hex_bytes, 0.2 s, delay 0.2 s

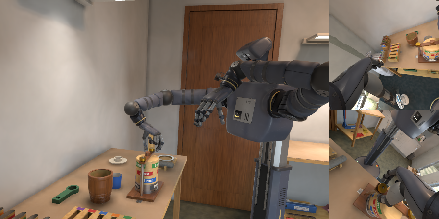R -48 337 1134, 0 100 0, 100 0 -8, 38, tips 15 20 124, 24 73 125, 7 73 126, -10 40 66, -22 39 60. L 174 145 853, 0 100 0, 91 0 42, 96, tips 15 12 123, 21 -106 124, 4 -106 125, -13 -107 122, -28 -104 102. Base. Camera 528, 1 12 99, 100 -4 0

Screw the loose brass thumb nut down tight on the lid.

8008008008017FC851E8C80084D8008007C08008007C0800800800800800800800800800800800800800000800800800800800800800800800800800800800800800800800800
